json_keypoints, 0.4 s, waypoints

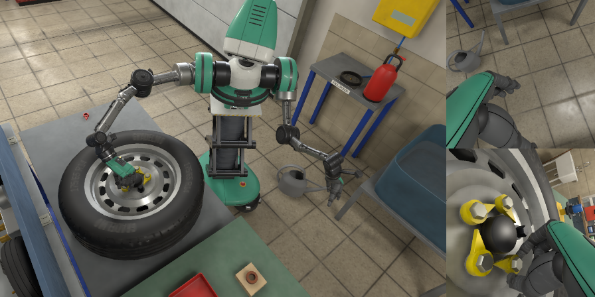R 577 -518 189, 38 -8 -92, 23 97 1, 15, tips 15 24 125, 15 64 126, 7 45 62, -10 43 55, -22 42 51. L 618 372 132, 55 -10 -83, 55 -70 46, 96, tips 15 12 123, 21 -106 124, 4 -106 125, -13 -107 122, -28 -104 102. Base. Camera 1251 -294 1185, -66 14 -74, 8 99 11
{"right": {"points": [531.0, -508.5, 299.6, 572.9, -535.5, 189.0, 581.0, -501.3, 189.3], "thumb": [15.3, 24.1, 124.5], "index": [15.2, 63.8, 125.9], "middle": [6.9, 44.8, 62.5], "ring": [-10.0, 42.8, 55.5], "little": [-22.0, 41.7, 51.0]}, "left": {"points": [551.5, 383.6, 231.3, 650.1, 331.2, 158.5, 586.0, 412.2, 105.7], "thumb": [15.1, 12.0, 123.1], "index": [21.1, -105.7, 124.2], "middle": [4.0, -106.2, 125.3], "ring": [-12.5, -106.9, 121.5], "little": [-28.1, -104.4, 102.2]}, "base": [0.0, 0.0, 0.000]}

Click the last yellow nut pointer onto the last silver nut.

{"right": {"points": [516.7, -515.4, 334.0, 557.1, -548.2, 223.4, 568.1, -503.1, 223.8], "thumb": [15.2, 15.7, 124.0], "index": [15.2, 75.9, 125.4], "middle": [6.9, 43.8, 66.5], "ring": [-10.0, 41.8, 59.5], "little": [-21.0, 39.2, 53.5]}, "left": {"points": [551.6, 383.7, 230.9, 650.1, 331.2, 158.1, 586.0, 412.2, 105.3]}, "base": [-0.1, 0.0, 0.000]}
